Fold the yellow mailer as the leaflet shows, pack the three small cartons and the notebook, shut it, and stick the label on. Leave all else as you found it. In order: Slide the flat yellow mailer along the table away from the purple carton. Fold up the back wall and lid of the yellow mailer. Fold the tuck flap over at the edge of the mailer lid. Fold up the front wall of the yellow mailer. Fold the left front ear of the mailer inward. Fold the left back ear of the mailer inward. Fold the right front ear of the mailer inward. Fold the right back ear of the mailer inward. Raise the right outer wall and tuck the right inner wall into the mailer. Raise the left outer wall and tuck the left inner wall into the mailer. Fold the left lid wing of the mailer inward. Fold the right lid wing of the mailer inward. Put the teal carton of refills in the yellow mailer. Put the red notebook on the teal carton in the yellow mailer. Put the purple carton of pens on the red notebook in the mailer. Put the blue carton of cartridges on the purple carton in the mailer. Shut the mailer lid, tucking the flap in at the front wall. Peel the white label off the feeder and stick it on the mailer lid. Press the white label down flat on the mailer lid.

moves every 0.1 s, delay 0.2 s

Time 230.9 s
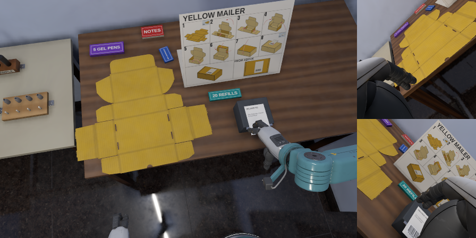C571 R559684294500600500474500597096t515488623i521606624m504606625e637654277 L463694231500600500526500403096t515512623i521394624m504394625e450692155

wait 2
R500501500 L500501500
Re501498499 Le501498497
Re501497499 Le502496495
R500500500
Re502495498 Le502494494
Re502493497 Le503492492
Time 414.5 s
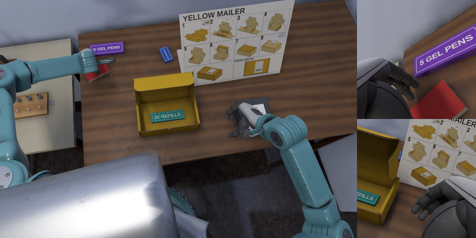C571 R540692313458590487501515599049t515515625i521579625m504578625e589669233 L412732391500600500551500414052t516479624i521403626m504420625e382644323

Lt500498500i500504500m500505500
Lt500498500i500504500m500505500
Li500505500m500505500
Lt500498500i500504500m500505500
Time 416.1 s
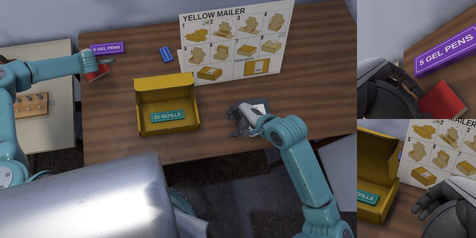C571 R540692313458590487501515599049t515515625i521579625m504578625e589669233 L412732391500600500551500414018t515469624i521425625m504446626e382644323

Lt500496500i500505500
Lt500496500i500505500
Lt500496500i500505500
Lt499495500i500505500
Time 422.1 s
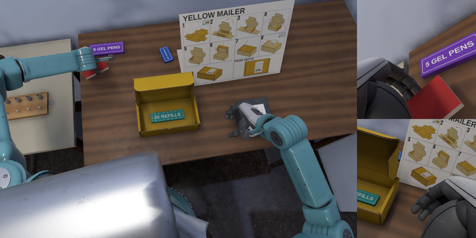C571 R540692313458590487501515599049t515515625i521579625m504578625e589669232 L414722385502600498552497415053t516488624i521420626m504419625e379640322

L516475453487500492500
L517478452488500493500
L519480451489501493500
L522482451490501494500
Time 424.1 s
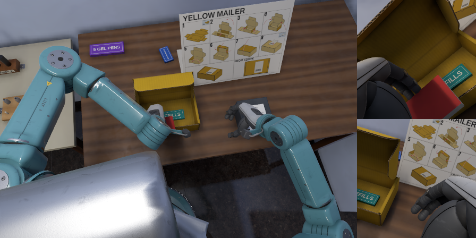C571 R540692313458590487501515599049t515515625i521579625m504578625e589669233 L485707319502600493519493402053t516488624i521420626m504419625e425640332

L500522541502502500500e491501501
L494529535e490506500
L495534524e494513498
L496537513e499519495
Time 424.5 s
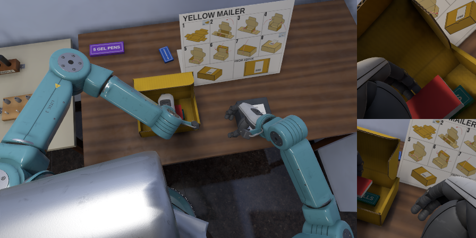C571 R540692313458590487501515599049t515515625i521579625m504578625e589669232 L490715335500600500514500401053t516488624i521420626m504419625e430641331

L498536506e503519494
L499528502
L500519500
L500509500
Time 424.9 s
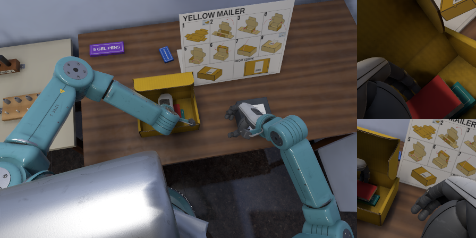C571 R540692313458590487501515599049t515515625i521579625m504578625e589669232 L489730339500600500514500401053t516488624i521420626m504419625e429647330

hold
hold
L500500500
hold
Lt500493500i500505500m500502500
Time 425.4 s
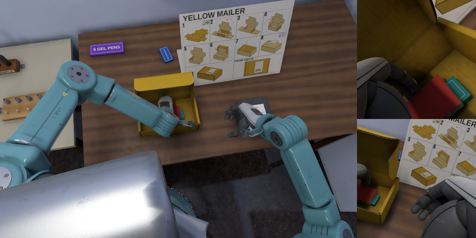C571 R540692313458590487501515599049t515515625i521579625m504578625e589669232 L489733340500600500514500401054t515488625i521419626m504419625e430650329

Lt501500500i500500501m500501500
Lt500501500i500499500m500499500
Lt500501500i500498500m500498500
Lt500502500i500498500m500497500
Lt500502500i500497500m500497500
Lt500505500i500495500m500495500
Li500496499
Lt500502500
hold
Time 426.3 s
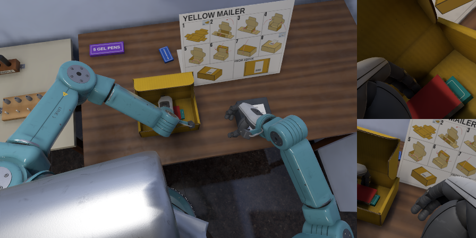C571 R540692313458590487501515599049t515515625i521579625m504578625e589669232 L489733340500600500514500401062t516492625i521415626m504415625e430650329

hold
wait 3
L500494500m500499500
L500484500
L500473499
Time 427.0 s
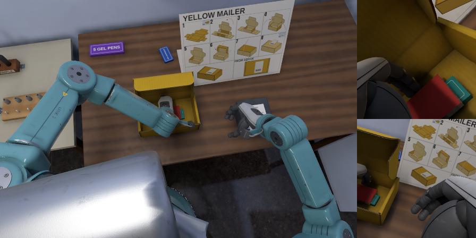C571 R540692313458590487501515599049t515515625i521579625m504578625e589669232 L489733340500600500514500401066t516494625i521412625m504413625e430650329

L500465498e496479507
L501465493
L503470485
L504477476
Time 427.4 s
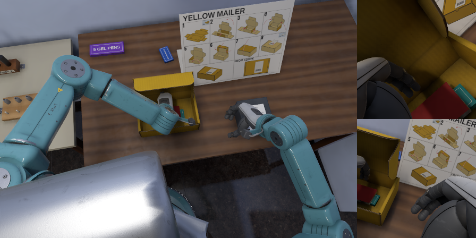C571 R540692313458590487501515599049t515515625i521579625m504578625e589669232 L489723339500600500514500401067t516494625i521412625m504412625e428645331

L505482468
L505487467e516500497
L504491472e515499497
L503494482
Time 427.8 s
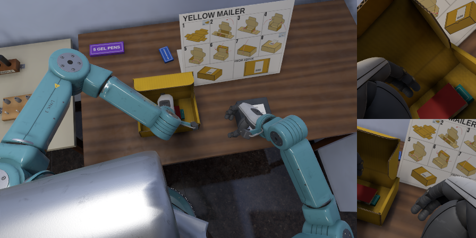C571 R540692313458590487501515599049t515515625i521579625m504578625e589669232 L490713330501600500514500401067t516494625i521412625m504412625e430641331

L501497492
hold
hold
hold
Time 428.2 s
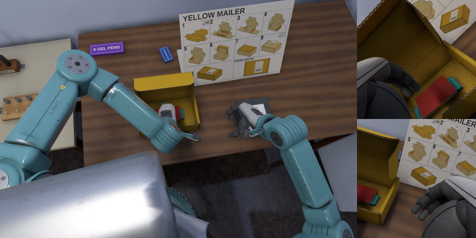C571 R540692313458590487501515599049t515515625i521579625m504578625e589669232 L491710322500600500514500401067t516494625i521412625m504412625e434641331

L495493495497502498500
L490486491494504497500
L490486489493505496500
L493491488493504497500
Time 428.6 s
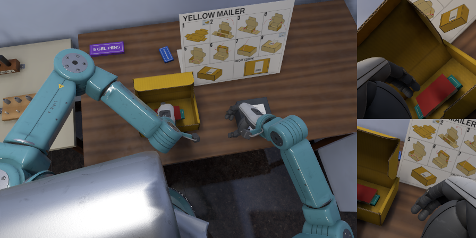C571 R540692313458590487501515599049t515515625i521579625m504578625e589669232 L490708320502600497512497401067t516494625i521412625m504412625e433640331

L496499488494503498500
L496505490494502498500
L493509492494501497500
L488510495493501497500
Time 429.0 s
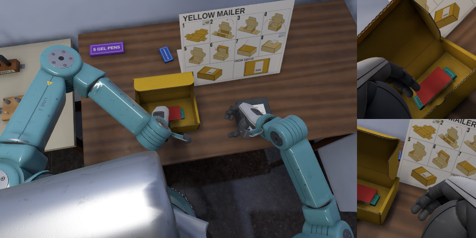C571 R540692313458590487501515599049t515515625i521579625m504578625e589669232 L487706315506599487506486401067t516494625i521412625m504412625e425639332

L482510497492502496500
L480508499493502496500e466499500
L486504500496501497500
hold
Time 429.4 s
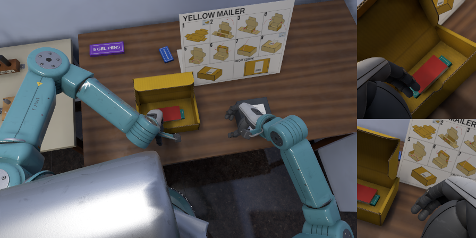C571 R540692313458590487501515599049t515515625i521579625m504578625e589669232 L481709313510597478504477403067t516494625i521412625m504412625e417641333

L500500500499500500500
hold
hold
B501499495
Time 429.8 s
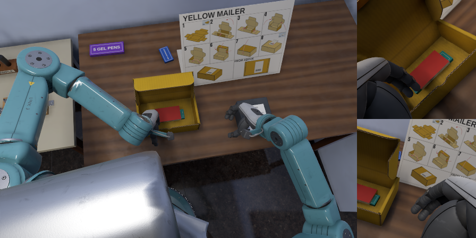C571 R540692313458590487501515599049t515515625i521579625m504578625e589669232 L479710313511596475502474403067t516494625i521412625m504412625e411641332

B504495482
B507490465
B510486450
B512483441
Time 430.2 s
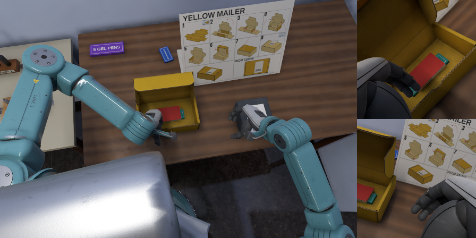C571 R545692311458590488505515599049t515515625i521579625m504578625e590669230 L484710313511596474499474403067t516494625i521412625m504412625e414641334

B513483440
B511485446
B509489459
B505494476
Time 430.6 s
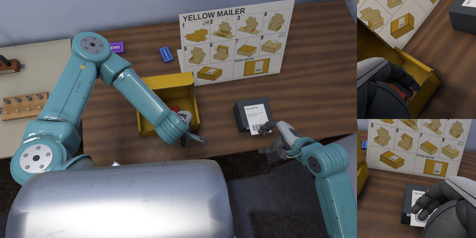C571 R568692299456590496522515596049t515515625i521579625m504578625e598669212 L508710311506596473482474405067t516494625i521412625m504412625e441641343

hold
hold
hold
hold
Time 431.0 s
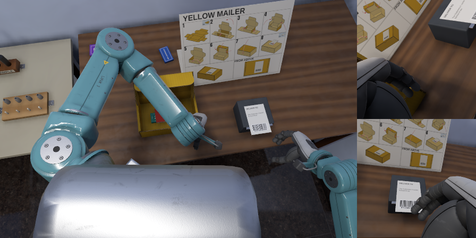C571 R575692293456590499528515595049t515515625i521579625m504578625e600669202 L516710309504596473477474406067t516494625i521412625m504412625e456641347

hold
L496486502500500501500t499505500i500495500m500495500
L492471505t499511500i500489500m500489500
L489459507500501502500t500512500i500488500m500489500
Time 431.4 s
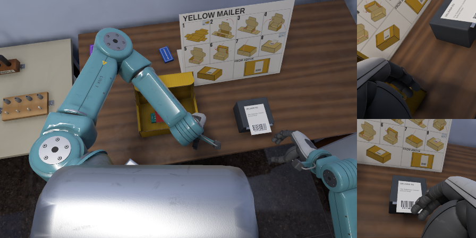C571 R574692294456590499528515595049t515515625i521579625m504578625e600669203 L515710309504596472477474406067t516494625i521412625m504412625e455641347

L487453508499502502500i500493500e483467505
L484450511499501502500
L482451514499501502500
L480454518
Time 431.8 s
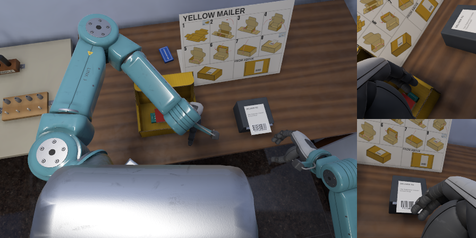C571 R574692294456590499528515595049t515515625i521579625m504578625e600669203 L511692313502596472476473407092t515507625i521400625m504400625e449631349

L479456522500501502500
L476461526
L473466531500500500500
L470474536501499499500
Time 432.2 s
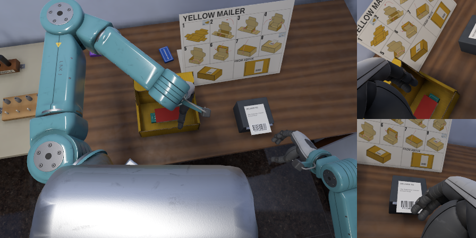C571 R574692294456590499528515595049t515515625i521579625m504578625e600669202 L502673321499596472475473407092t515507625i521400625m504400625e435619349

L469482540501499499500
L468491542501499499500e453502481
L468498543502498498500
L468505543502497498500
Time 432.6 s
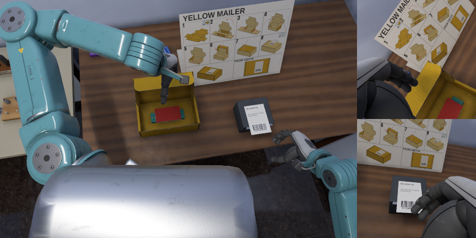C571 R574692294456590499528515595049t515515625i521579625m504578625e600669202 L490663336501596472476473407092t515507625i521400625m504400625e414617344

L468511542502497499500
L468515541503497499500
L469518540503497499500
L469521539503496499500
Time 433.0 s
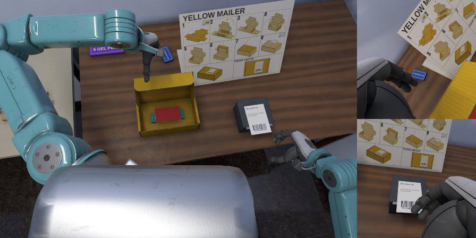C571 R574692294456590499528515595049t515515625i521579625m504578625e600669202 L477665354505597475479476405092t515507625i521400625m504400625e398620336

L469524538503496499500
L469526537503495499500
L470527536504495500500
L470528534504495500500
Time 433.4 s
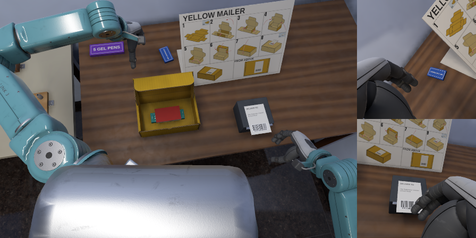C571 R574692294456590499528515595049t515515625i521579625m504578625e600669202 L464675371507597479484480403092t515507625i521400625m504400625e389624329

L470529533504495501500
L470530532504495501500
L470531532504495501500
L469531531504494502500
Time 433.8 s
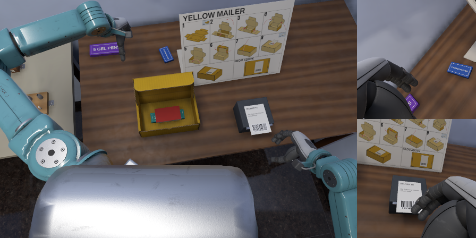C571 R574692294456590499528515595049t515515625i521579625m504578625e600669202 L452686386508598484491485402092t515507625i521400625m504400625e386626326

L469532529505494502500
L469532528505494503500
L468532527505494503500
L468533526505493504500
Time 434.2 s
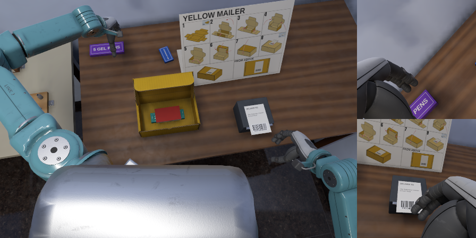C571 R574692294456590499528515595049t515515625i521579625m504578625e600669202 L437701400507599491500491400092t515507625i521400625m504400625e388628328

L468532524506493505500e512506511
L473527520505494504500
L480518515504496503500
L489511507502498502500
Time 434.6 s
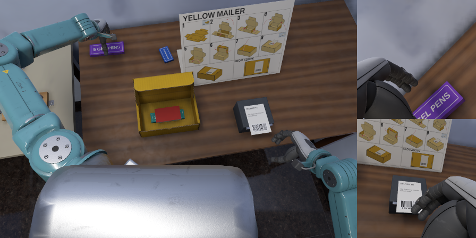C571 R574692294456590499528515595049t515515625i521579625m504578625e600669202 L425713410502600497509497400092t515507625i521400625m504400625e391631331

hold
L500500501
hold
hold
L499513505500499500500t500496500i500505500m500505500
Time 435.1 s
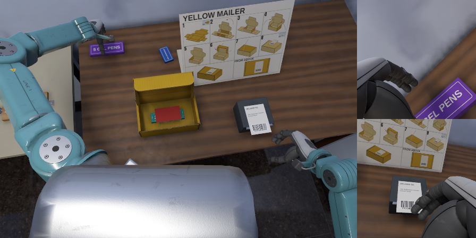C571 R574692294456590499528515595049t515515625i521579625m504578625e600669203 L421717413500600500511500401092t515507625i521400625m504400625e394632333

L498526510t500490500i500510500m500510500
L499536511t500498500i500501500m500501500
L499536511t500494500i500503500m500502500
L499532508t500499500i500504500m500504500
